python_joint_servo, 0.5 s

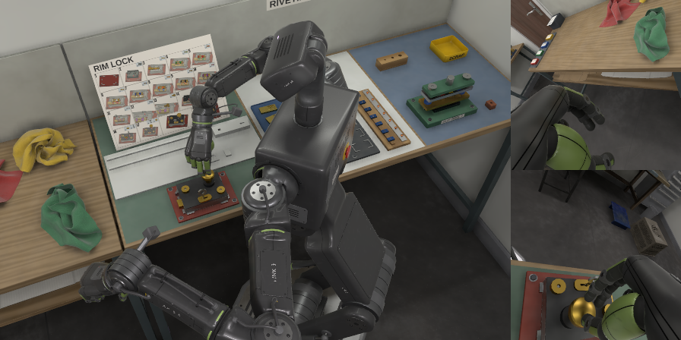R joints 66 42 -80 114 93 -61 -39, 345 -47 931, 0 -1 -100, -24 97 -1, 14, tips 15 32 124, 24 60 126, 6 61 125, -10 40 66, -22 39 59. L joints 87 119 -74 123 95 -63 6, 300 484 1101, 0 -1 -100, -100 0 0, 36, tips 15 -21 125, 24 -72 126, 6 -72 126, -10 -40 66, -22 -39 60. Torso joints 469. Base. Camera -233 861 2169, 27 -59 -76, -92 -39 -2
right.servo_j([1.150, 0.727, -1.405, 1.993, 1.622, -1.063, -0.677])
right.gripper.move(0.014)
right.move_thumb(0.015, 0.032, 0.124)
right.move_index(0.024, 0.060, 0.126)
right.move_middle(0.006, 0.061, 0.125)
right.move_ring(-0.010, 0.040, 0.066)
right.move_little(-0.022, 0.039, 0.059)
left.servo_j([1.516, 2.069, -1.286, 2.146, 1.665, -1.107, 0.105])
left.gripper.move(0.036)
left.move_thumb(0.015, -0.021, 0.125)
left.move_index(0.024, -0.072, 0.126)
left.move_middle(0.006, -0.072, 0.126)
left.move_ring(-0.010, -0.040, 0.066)
left.move_little(-0.022, -0.039, 0.060)
torso.move(0.469)
base.move(0.000, 0.000, 0.000)

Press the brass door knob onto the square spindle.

right.servo_j([1.140, 0.724, -1.433, 1.974, 1.610, -1.034, -0.697])
right.gripper.move(0.011)
right.move_thumb(0.015, 0.034, 0.124)
right.move_middle(0.006, 0.059, 0.125)
right.move_ring(-0.010, 0.041, 0.066)
right.move_little(-0.021, 0.039, 0.059)
left.servo_j([1.516, 2.068, -1.286, 2.145, 1.665, -1.107, 0.105])
left.move_ring(-0.010, -0.040, 0.065)
left.move_little(-0.021, -0.039, 0.059)
